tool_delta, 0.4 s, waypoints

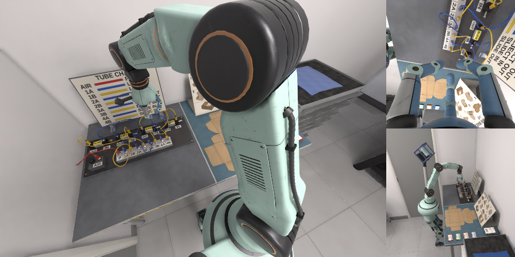R -185 417 398, -1 100 3, -8 -4 100, 27, tips 0 -22 147, 19 11 146, -19 11 147. Base. Head -20 53. Camera 709, 0 80 60, 100 0 0

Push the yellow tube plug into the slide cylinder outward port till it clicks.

R361465495508499473499t500500500i500500500m499500500
